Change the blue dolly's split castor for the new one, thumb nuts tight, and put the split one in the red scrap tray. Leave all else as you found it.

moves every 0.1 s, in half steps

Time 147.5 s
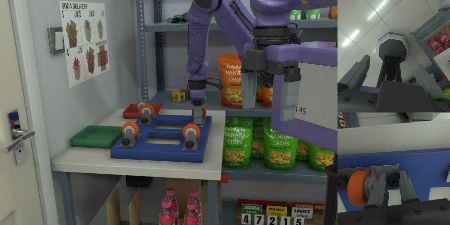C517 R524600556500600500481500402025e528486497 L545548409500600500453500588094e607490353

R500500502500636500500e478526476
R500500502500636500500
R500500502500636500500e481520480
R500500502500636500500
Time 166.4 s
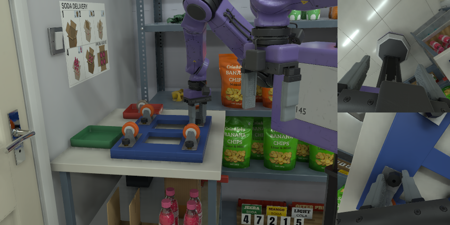C517 R524600556500600500412500452034e523492492 L545548409500600500453500588094e607490353

hold
hold
R500500498500500500466
hold
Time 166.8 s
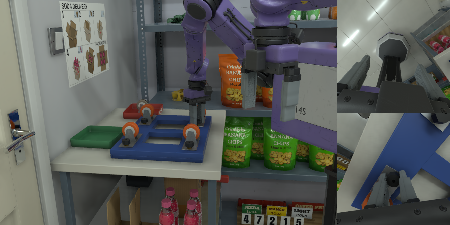C517 R524600556500600500415500448025e523491492 L544548409500600500453500588094e607490353

hold
hold
R500500500500524500500
R500500500500564500500e491510494
R500500500500602500500
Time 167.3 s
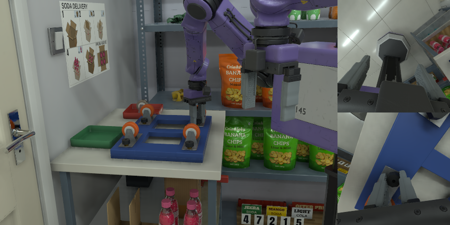C517 R524600556500600500408500460025e523492492 L545548409500600500453500588094e607490353

R500500500500620500500e488514490
R500500500500624500500
R500500500500624500500e492514490
R500500500500624500500
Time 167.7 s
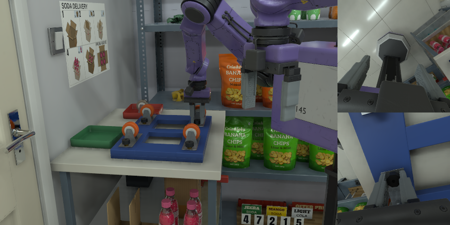C517 R524600556500600500406500533025e521494490 L545548409499600500453500588094e607490353

R500500500500624500500e493512493
R500500500500626500500
R500500500500626500500e493510493
R498500500500626500500
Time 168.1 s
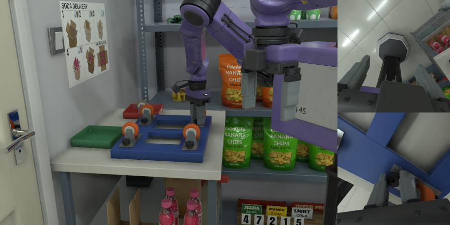C517 R524600556500600500456500590025e520495489 L545548409499600500453500588094e607490353

R498500500500624500500e495510495
R498500500500618500500
R498500500500606500500e497508495
R498500502500586500500
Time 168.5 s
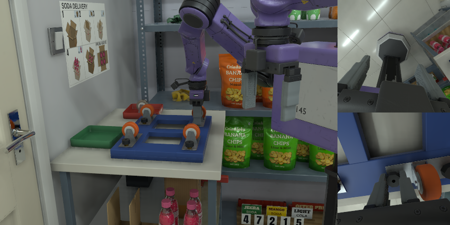C517 R524600556500600500526500597025e520497488 L545548409499600500453500588094e607490353

R498500502500564500500
R498500502500542502500
hold
hold
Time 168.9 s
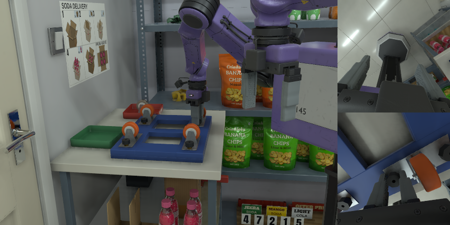C517 R524600556500600500552500585025e520497488 L545548409499600500453500588094e607490353

hold
R500500500500506500510
hold
hold
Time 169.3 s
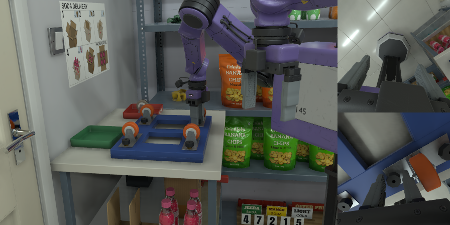C517 R524600556500600500553500585035e520497488 L545548409500600500453500588094e607490353

hold
R500498500
R500486500
R500470500e511494482
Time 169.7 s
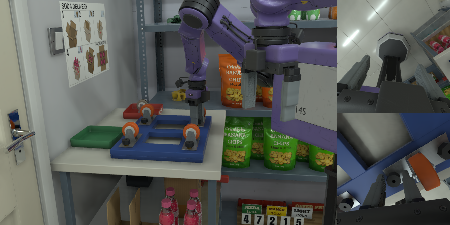C517 R524600556500600500555500584035e520496488 L544548409500600500453500588094e607490353

R500444500500494500500e522488469
R502420498500486500510e533480459
R510402492500476500500e549474454
R517394485500470500535e558472447
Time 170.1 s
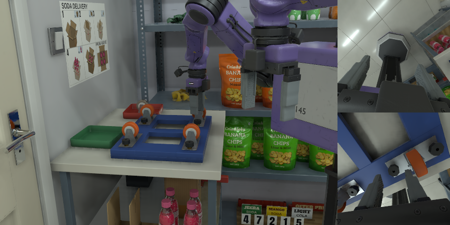C517 R524587556500600500548500587045e526493481 L544548409500600500453500588094e607490353

R529400473500468500500e565476442
R534414467500470500500e560486443
R527446474498478500500e520516453
R515476486498488498500e474548465
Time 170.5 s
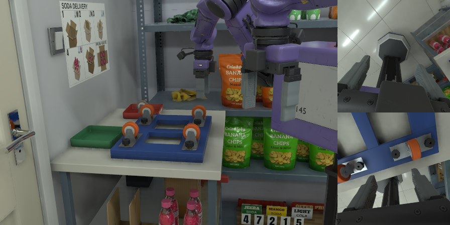C517 R530572551499600500532500595070e535491471 L545548409500600500453500588094e607490353

R503496496e441572478
Re434582485
Re437586489
Re440590494
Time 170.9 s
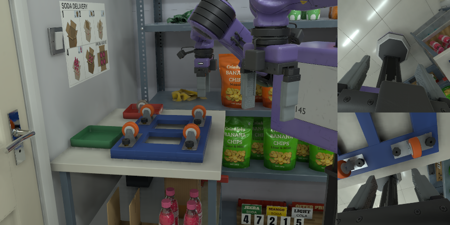C517 R530571550500600500530500595070e525505467 L544548409500600500453500588094e607490353

Re445590501
Re450590506
R500500500500498500524e458588509
R505490497500492500500e470568507
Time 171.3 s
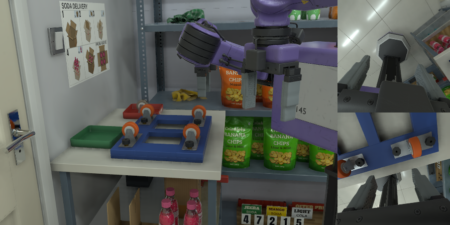C517 R530571550500600500530500595085e516521468 L545548409499600500453500588094e607490353

R512480490500484500500e489534502
R512480490500486502500e498510498
hold
hold
